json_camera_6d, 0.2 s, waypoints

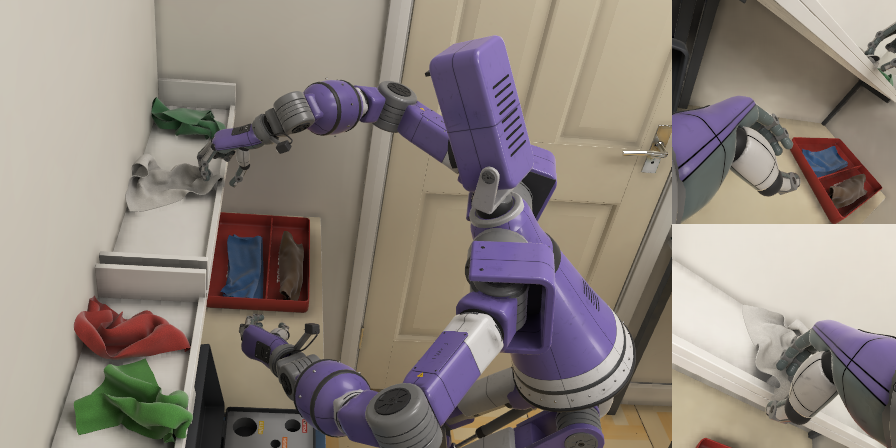R -247 -99 1692, -32 75 57, -95 -29 -15, 41, tips 15 19 124, 24 75 126, 7 75 125, -10 40 66. L -134 206 1611, 12 -18 98, 98 18 -9, 31, tips 15 -24 125, 24 -70 125, 6 -70 125, -10 -40 66. Base. Camera 1305, 9 -80 -59
{"right": {"position": [-0.247, -0.099, 1.692], "rotation": [-0.049, 0.591, -0.805, -0.946, -0.285, -0.152], "gripper": 0.041, "thumb": [0.015, 0.019, 0.124], "index": [0.024, 0.075, 0.126], "middle": [0.007, 0.075, 0.125], "ring": [-0.010, 0.040, 0.066]}, "left": {"position": [-0.134, 0.206, 1.611], "rotation": [0.162, -0.966, -0.200, 0.979, 0.183, -0.090], "gripper": 0.031, "thumb": [0.015, -0.024, 0.125], "index": [0.024, -0.070, 0.125], "middle": [0.006, -0.070, 0.125], "ring": [-0.010, -0.040, 0.066]}, "base": [0.000, 0.000, 0.000]}

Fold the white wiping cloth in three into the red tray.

{"right": {"position": [-0.247, -0.100, 1.692], "rotation": [-0.040, 0.587, -0.808, -0.950, -0.273, -0.151], "gripper": 0.040, "thumb": [0.015, 0.021, 0.124], "index": [0.024, 0.072, 0.126], "middle": [0.007, 0.073, 0.125], "ring": [-0.010, 0.040, 0.066]}, "left": {"position": [-0.133, 0.205, 1.611], "rotation": [0.166, -0.968, -0.191, 0.978, 0.185, -0.091], "gripper": 0.032, "thumb": [0.015, -0.024, 0.124], "index": [0.024, -0.070, 0.125], "middle": [0.006, -0.070, 0.125], "ring": [-0.010, -0.040, 0.066]}, "base": [0.000, 0.000, 0.000]}
